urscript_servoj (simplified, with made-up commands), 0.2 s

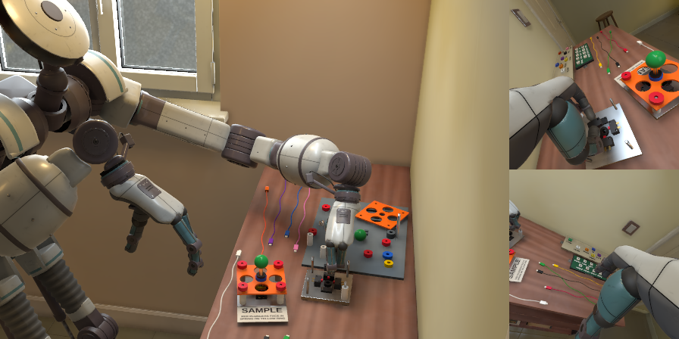R joints 83 65 -30 126 -112 98 -135, 618 -331 319, 0 0 -100, 100 0 0, 119, tips 21 -14 152, 30 130 154, 6 130 155. L joints 85 30 -49 76 83 -78 -37, 833 109 68, -7 -1 -100, -33 94 2, 6, tips 25 -38 134, 27 -73 136, 9 -56 78. Torso joints 464. Base. Camera 1216 -1279 1059, -35 82 -45, 92 40 1
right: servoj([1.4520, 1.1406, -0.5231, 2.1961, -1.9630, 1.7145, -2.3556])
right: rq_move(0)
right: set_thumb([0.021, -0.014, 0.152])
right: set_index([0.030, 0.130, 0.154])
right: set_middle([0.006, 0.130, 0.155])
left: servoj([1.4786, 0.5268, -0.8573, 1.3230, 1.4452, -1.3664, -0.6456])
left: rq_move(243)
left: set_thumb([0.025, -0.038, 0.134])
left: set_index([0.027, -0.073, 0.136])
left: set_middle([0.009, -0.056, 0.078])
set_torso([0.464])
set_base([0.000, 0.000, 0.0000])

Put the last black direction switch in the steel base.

right: servoj([1.4518, 1.1403, -0.5225, 2.1967, -1.9623, 1.7139, -2.3545])
left: servoj([1.4950, 0.4657, -0.8692, 1.2394, 1.4804, -1.4059, -0.7701])
left: rq_move(254)
left: set_thumb([0.025, -0.044, 0.132])
left: set_index([0.027, -0.068, 0.133])
